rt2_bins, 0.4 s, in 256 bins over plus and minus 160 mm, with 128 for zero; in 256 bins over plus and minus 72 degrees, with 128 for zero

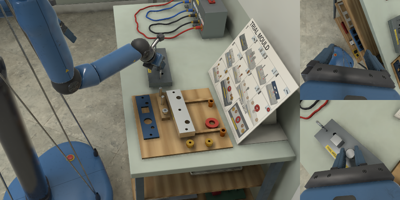R 544 -21 51, 53 36 -77, 56 -83 0, 29. L 200 233 124, 49 7 -87, 55 -80 24, 94. Base. Camera 34 -1085 968, 29 66 -69, 92 -40 0

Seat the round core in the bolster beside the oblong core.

0 128 128 128 128 128 128 146 128 128 128 128 128 128 0 128 128 128
